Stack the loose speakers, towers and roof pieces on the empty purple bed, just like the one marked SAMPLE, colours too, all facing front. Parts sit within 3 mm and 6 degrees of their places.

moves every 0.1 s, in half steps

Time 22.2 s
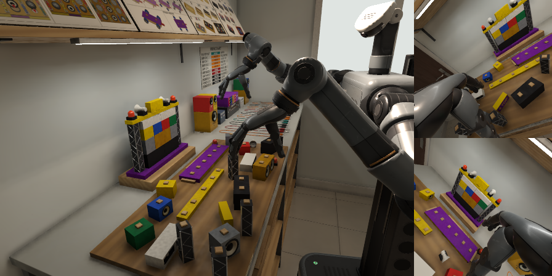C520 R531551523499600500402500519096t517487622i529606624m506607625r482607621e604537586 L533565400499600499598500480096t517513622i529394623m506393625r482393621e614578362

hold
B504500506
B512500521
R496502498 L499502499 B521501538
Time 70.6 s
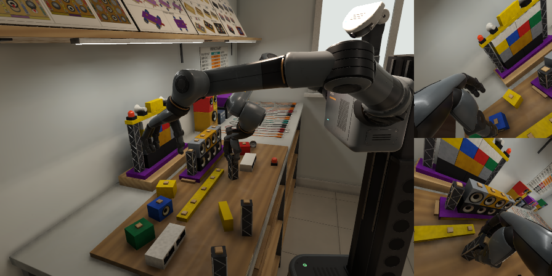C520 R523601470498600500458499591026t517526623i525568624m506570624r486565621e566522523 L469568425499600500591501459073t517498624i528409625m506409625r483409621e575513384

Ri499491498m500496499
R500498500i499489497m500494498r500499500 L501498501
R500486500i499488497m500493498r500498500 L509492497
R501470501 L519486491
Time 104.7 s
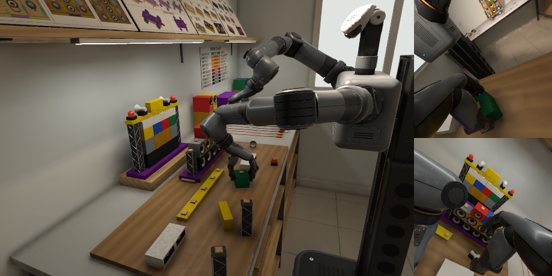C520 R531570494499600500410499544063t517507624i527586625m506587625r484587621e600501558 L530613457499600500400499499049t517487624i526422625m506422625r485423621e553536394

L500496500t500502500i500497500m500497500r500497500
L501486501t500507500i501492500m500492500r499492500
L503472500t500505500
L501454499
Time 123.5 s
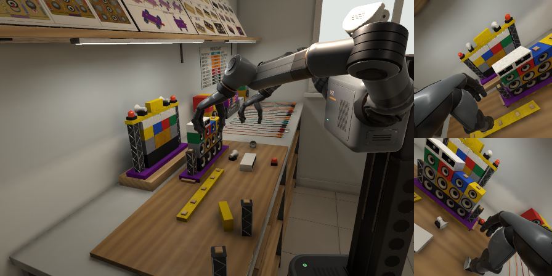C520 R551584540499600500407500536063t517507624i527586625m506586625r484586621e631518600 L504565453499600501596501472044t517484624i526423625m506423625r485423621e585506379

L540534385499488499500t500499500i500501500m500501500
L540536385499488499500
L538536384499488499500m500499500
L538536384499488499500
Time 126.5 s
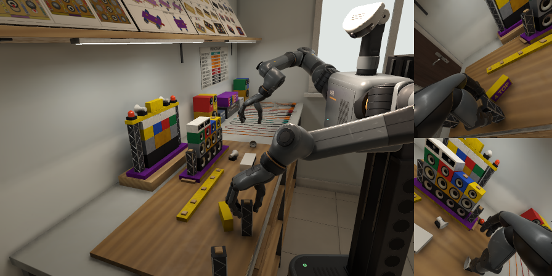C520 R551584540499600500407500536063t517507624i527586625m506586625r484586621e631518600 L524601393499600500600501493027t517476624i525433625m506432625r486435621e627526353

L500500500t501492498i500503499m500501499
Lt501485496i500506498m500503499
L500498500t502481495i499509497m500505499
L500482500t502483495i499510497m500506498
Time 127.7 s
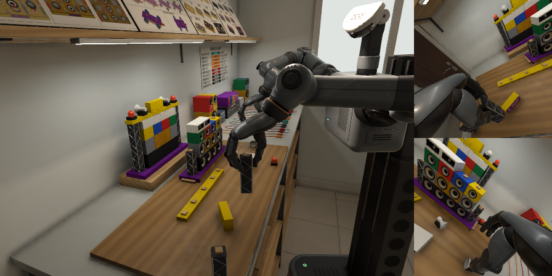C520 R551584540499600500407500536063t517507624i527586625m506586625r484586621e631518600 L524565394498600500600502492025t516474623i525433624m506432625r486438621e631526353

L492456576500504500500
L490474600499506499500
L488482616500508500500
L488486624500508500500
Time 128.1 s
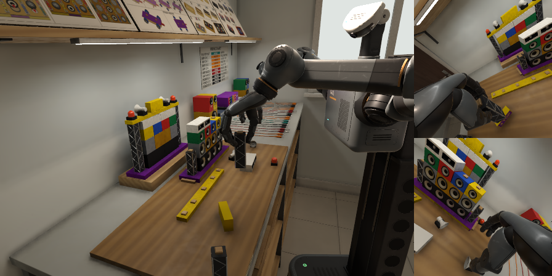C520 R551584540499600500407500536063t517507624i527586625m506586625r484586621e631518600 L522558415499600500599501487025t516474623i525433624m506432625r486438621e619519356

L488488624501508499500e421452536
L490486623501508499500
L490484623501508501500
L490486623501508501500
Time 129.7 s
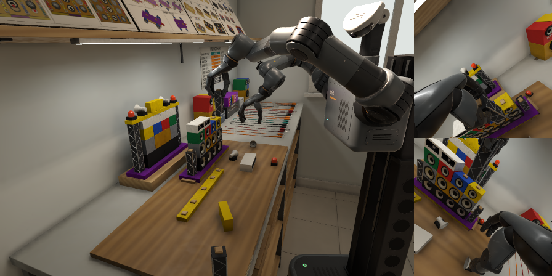C520 R551584540499600500407500536063t517507624i527586625m506586625r484586621e631518600 L513546525500600499594500465025t516474623i525433624m506432625r486438621e570499431

L489494604503506503500e503530605
L491514580503504503500e504532579
L493540551501504501500e500530550
L494564522e492526518
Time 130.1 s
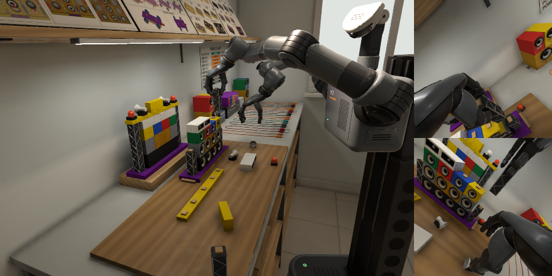C520 R551584540499600500407500536063t517507624i527586625m506586625r484586621e631518600 L511550544500600500592500461025t516474623i525433624m506432625r486438621e571506450

L494578503
L499570496
L500552497
L500534500
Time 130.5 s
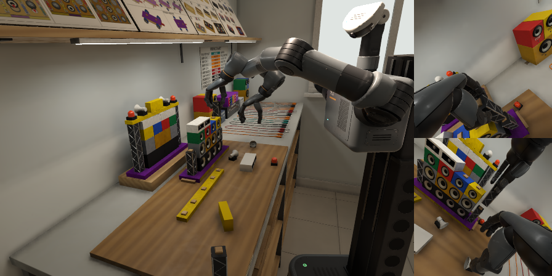C520 R551584540499600500407500536063t517507624i527586625m506586625r484586621e631518600 L511563544500600500592501461025t516474623i525433624m506432625r486438621e568510449

L501518501
L501508499
L500504497
hold
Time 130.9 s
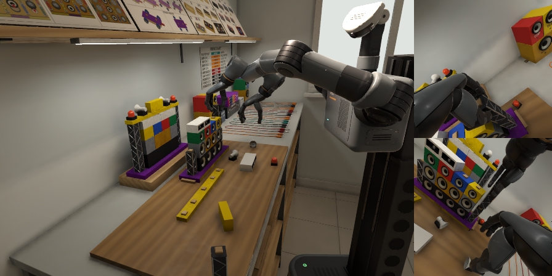C520 R551584540499600500407500536063t517507624i527586625m506586625r484586621e631518600 L511567544499600500592501461025t516474623i525433624m506432625r486438621e567511449

hold
hold
L503502500499498501500
L504504499497498503500
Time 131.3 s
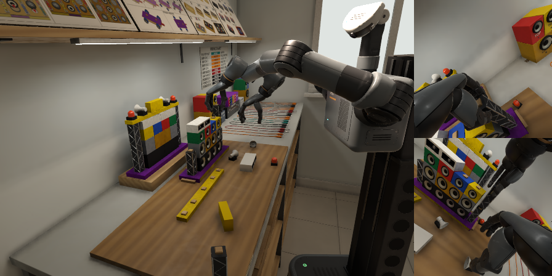C520 R551584540499600500407500536063t517507624i527586625m506586625r484586621e631518600 L511568544499600500592501462025t516474623i525433624m506432625r486438621e568511449

L506504500498498504500
L503504500498498504500
L501508499t503483496m500508497
L501512499
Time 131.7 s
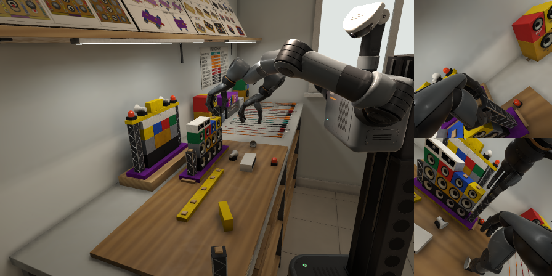C520 R551584540499600500407500536063t517507624i527586625m506586625r484586621e631518600 L512569544497600499593503463025t517474623i525433624m506432625r486438621e568511450

L500514500
L500512500e501500504
hold
hold
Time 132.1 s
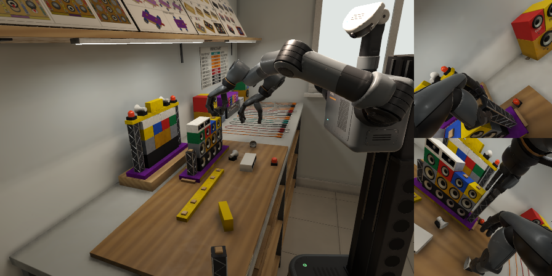C520 R551584540499600500407500536063t517507624i527586625m506586625r484586621e631518600 L512571544497600498593502463025t517474624i525433624m506433624r486438621e568511450

Lt501487497i499508498m500505498
Lt500496499i500503499m500502499
Lt500501500i500499500m500499500r500499500
L500498500t500501500m500499500r500498500
Lt500501500i500498500m500498500r500497500
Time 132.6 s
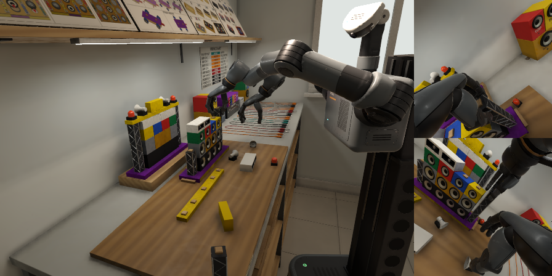C520 R551584540499600500407500536063t517507624i527586625m506586625r484586621e631518600 L512571544497600499593502463028t517476624i525432624m506431625r486438621e568511450

L500496500t500502500i500497500m500498500r500497500
L500484497t500506500i501494500m500495500r499493500
L500466494t500507500i501493500m500494500r499489500
R499494493 L499444479i500495500r499489500
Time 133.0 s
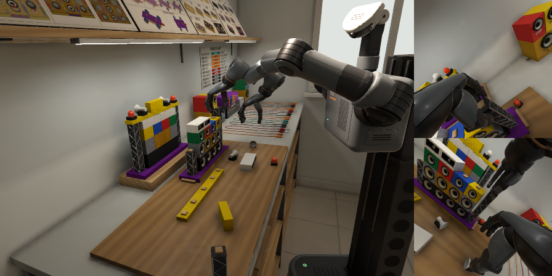C520 R551584540499600500407500536063t517507624i527586625m506586625r484586621e631518600 L511567544497600499593503463038t517481624i526426625m506427625r485430621e568510449

R496490482 L500434459500498500500m500497500
R493504460 L498448428500494500500t500501500e503458436
R487522437501498499500 L496472399499492499500e504460414
R481538413 L493498382500492497500e501472397
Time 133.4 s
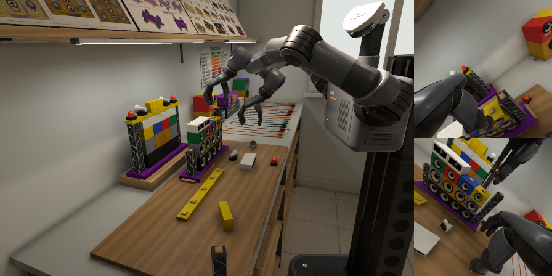C520 R549585532500600500406500535063t517507624i527586625m506586625r484586621e620514597 L511557529496600498594503466043t517483624i526424624m506424625r485423621e569502436

R477548398500498500500 L492514375500492497500e504484391
R476550390e366480414 L492520372499492499500e511490393
R477548392500496503500e377492405 L495522373499492499500e517496396
R481544405 L498520375501492499500e523502396
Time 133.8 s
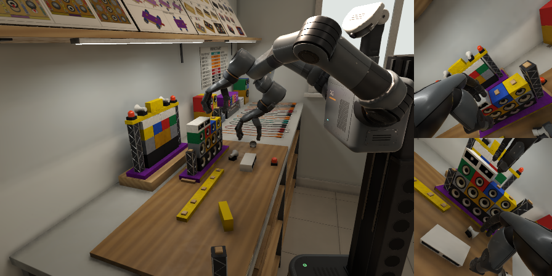C520 R545595512500600500406500534063t517507624i527586625m506586625r484586621e591510579 L510560505497600499596503471043t517484624i526424624m506424625r485423621e571499412

R486542422 L498518375501490499500e529506400
R491540453 L496518377499490499500e535510406
R496538482 L496518377499492499500e539516410
R499528496 L498518378499492499500e545520413
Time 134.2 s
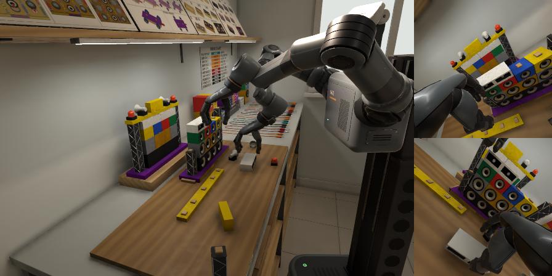C520 R542605497499600500406499533063t517507624i527586625m506586625r484586621e578514567 L509564474497600500598503478043t517484624i526424624m506424625r485423621e579501390

R501516499 L498518378499492499500e550522419
R501508499 L496520377499492499500e553526425
L495518375499492499500e557528432
L495518375499490499500e560530438
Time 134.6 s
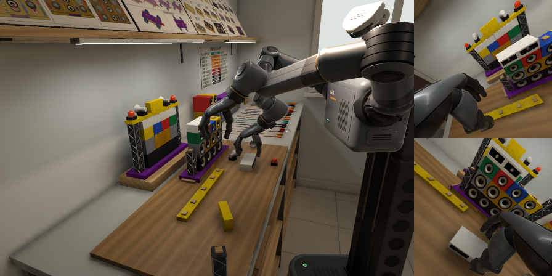C520 R542608497499600500406499533063t517507624i527586625m506586625r484586621e577515566 L508568446498600499599502484043t517484624i526424624m506424625r485423621e591507373

L496518377500490500500e561532445
L496518377500492500500e562528452
L496518377499492499500e558530459
L495518375500492497500e553530466
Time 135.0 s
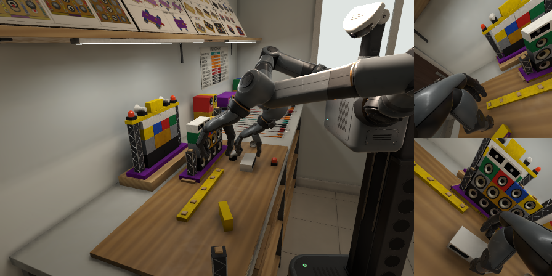C520 R542608497499600500406499533063t517507624i527586625m506586625r484586621e577515566 L507573419498600499600502491043t517484624i526424624m506424625r485423621e604514361

L495518375501490499500
L495518378500490500500
L496518377499492499500
L496518377500492500500
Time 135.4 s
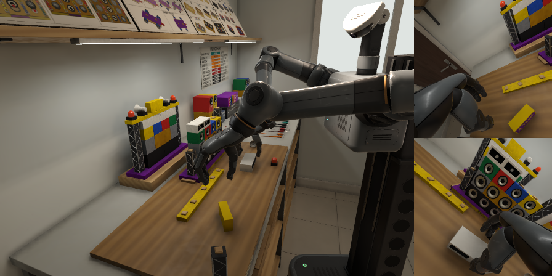C520 R542608497499600500406499533063t517507624i527586625m506586625r484586621e577515566 L506577391499600500600501498043t517484624i526424624m506424625r485423621e615520356

L495518378500492500500
L496518377500490500500
L496516380500490500500
L496516394500492500500
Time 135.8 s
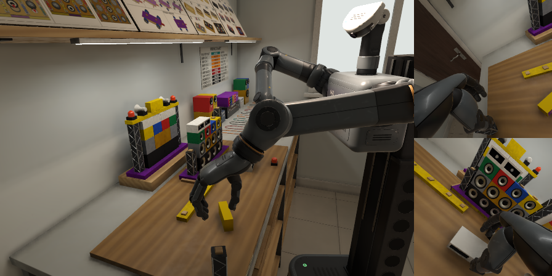C520 R542608497499600500406499533063t517507624i527586625m506586625r484586621e577515566 L505581367499600501600501504043t517484624i526424624m506424625r485423621e619522355

L497516415497494500500
L499524449
L499530479500498500500
L499526493
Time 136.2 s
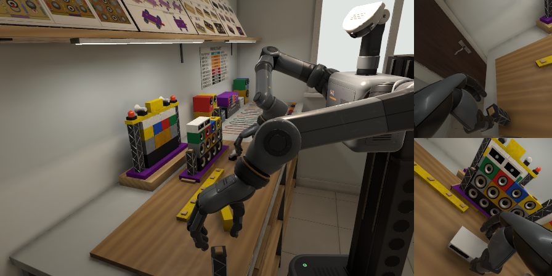C520 R542608497499600500406499533063t517507624i527586625m506586625r484586621e577515566 L505586351499600500600501507043t517484624i526424624m506424625r485423621e618523355

L500518497
L500510500
L501504501
hold
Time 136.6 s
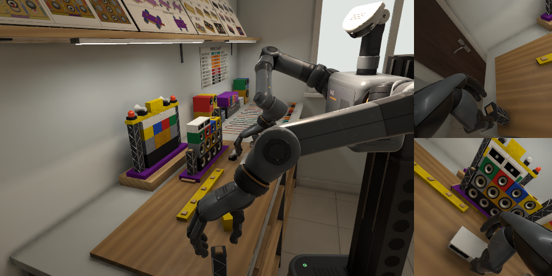C520 R542608497499600500406499533063t517507624i527586625m506586625r484586621e577515566 L505589351499600500600501507043t517484624i526424624m506424625r485423621e617523355

hold
hold
hold
R500510500
R500520500
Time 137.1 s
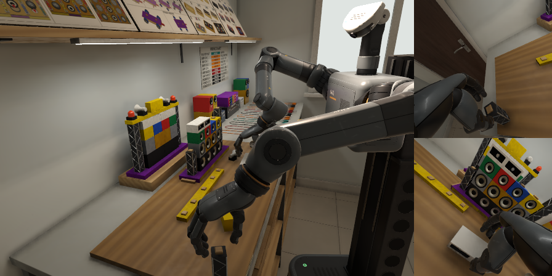C520 R542609497499600500406499533063t517507624i527586625m506586625r484586621e577516566 L505589351499600500600501507043t517484624i526424624m506424625r485423621e617523355

R499528501
R499530501t500503500i500498500m500497500r500497500
R500526500t500505500i500496500m500495500r500495500
R503520500m500495500
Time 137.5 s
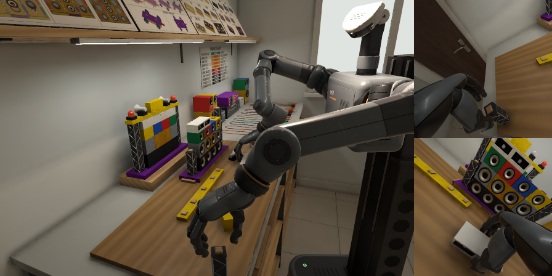C520 R542615497499600500406499533057t517510624i527584625m506583625r484583621e575519564 L505589351499600500600501507043t517484624i526424624m506424625r485423621e617523355

R501512501t500504500i500496500m500495500r500495500
R500504500500498500500t500504500i500496500m500495500r500495500
Rt500504500i500495500m500494500r500495500
Rt500504500i500495500m500494500r500495500
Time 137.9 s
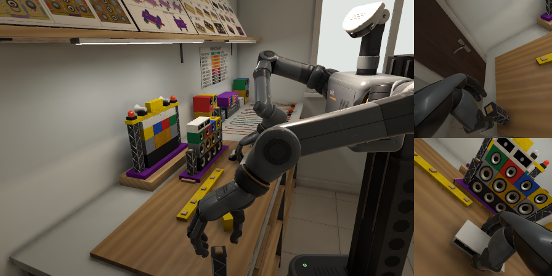C520 R542616497499600500405499532048t517513624i526579625m506577625r485577621e574520564 L505589351499600500600501507043t517484624i526424624m506424625r485423621e617523355

Rt500499500i500495500m500499500r500495500
Ri499494500r500498500
Rt500504499i500498499m500498499
Rt500513499i500496499m500495499r500499500
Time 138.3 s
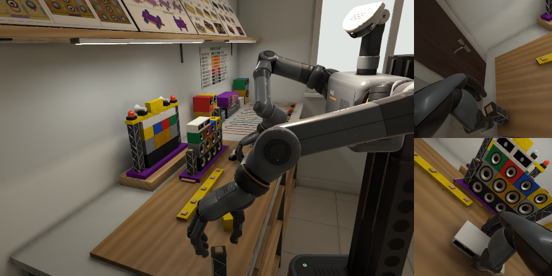C520 R542616497499600500405499532047t517512624i526576625m506576625r485575621e574520564 L505589351499600500600501507043t517484624i526424624m506424625r485423621e617523355

Rt501520497i500493498m500494498r500498499
R500496500t501520497i499491498m500494498r500497499
R500484500t501520497i499490498m500493498
R500466500
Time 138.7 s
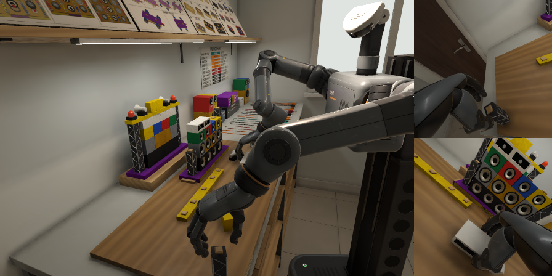C520 R542614497499600500405499532045t517514623i526575624m506575624r485575621e575519564 L505589351499600500600501507043t517484624i526424624m506424625r485423621e617523355

R500440500m500493499
R500418500i499490499
R500404500
R501400501
